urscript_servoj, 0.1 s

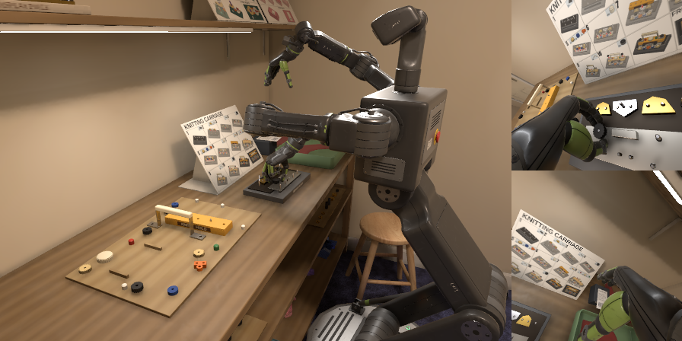R joints 112 36 -78 84 -102 92 -133, 563 -178 385, 0 0 -100, 100 0 0, 96, tips 15 -12 123, 21 106 124, 4 106 125, -13 107 122, -28 104 102. L joints 91 6 -108 100 62 -99 136, 447 8 54, -1 0 -100, -77 -64 1, 30, tips 15 -24 124, 24 -69 125, 6 -69 125, -10 -40 66, -22 -39 60. Torso joints 385. Base. Camera -219 1031 574, 56 -74 -37, -80 -59 -1
servoj([1.9577, 0.6328, -1.3598, 1.4716, -1.7849, 1.6043, -2.3287]) # right
rq_move(0) # right
set_thumb([0.015, -0.012, 0.123]) # right
set_index([0.021, 0.106, 0.124]) # right
set_middle([0.004, 0.106, 0.125]) # right
set_ring([-0.013, 0.107, 0.122]) # right
set_little([-0.028, 0.104, 0.102]) # right
servoj([1.5868, 0.1065, -1.8851, 1.7505, 1.0804, -1.7219, 2.3794]) # left
rq_move(175) # left
set_thumb([0.015, -0.024, 0.124]) # left
set_index([0.024, -0.069, 0.125]) # left
set_middle([0.006, -0.069, 0.125]) # left
set_ring([-0.010, -0.040, 0.066]) # left
set_little([-0.022, -0.039, 0.060]) # left
set_torso([0.385])
set_base([0.000, 0.000, 0.0000])

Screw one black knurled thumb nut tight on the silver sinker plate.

servoj([1.9575, 0.6330, -1.3595, 1.4702, -1.7845, 1.6040, -2.3301]) # right
servoj([1.5871, 0.1061, -1.8856, 1.7465, 1.0804, -1.7194, 2.3735]) # left
rq_move(188) # left
set_thumb([0.015, -0.028, 0.124]) # left
set_index([0.024, -0.064, 0.125]) # left
set_middle([0.006, -0.064, 0.125]) # left
set_base([0.000, 0.000, 0.0004])
